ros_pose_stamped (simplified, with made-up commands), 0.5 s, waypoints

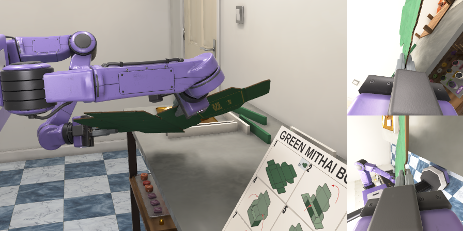R 588 -256 260, -6 83 -56, 33 -52 -79, 6. L 432 12 141, 93 -34 14, -2 -42 -91, 7. Base. Camera 376 -1270 539, 18 94 -27, 98 -20 -3
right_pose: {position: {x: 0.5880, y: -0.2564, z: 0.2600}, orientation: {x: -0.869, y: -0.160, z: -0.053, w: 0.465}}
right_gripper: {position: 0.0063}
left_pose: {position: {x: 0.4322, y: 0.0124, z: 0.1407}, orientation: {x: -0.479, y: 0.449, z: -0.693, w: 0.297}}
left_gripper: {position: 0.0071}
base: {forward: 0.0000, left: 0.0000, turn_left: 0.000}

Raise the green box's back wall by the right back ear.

right_pose: {position: {x: 0.5558, y: -0.2309, z: 0.2831}, orientation: {x: -0.816, y: -0.463, z: -0.246, w: 0.245}}
right_gripper: {position: 0.0000}
left_pose: {position: {x: 0.4333, y: 0.0115, z: 0.1422}, orientation: {x: -0.482, y: 0.444, z: -0.695, w: 0.296}}
left_gripper: {position: 0.0000}
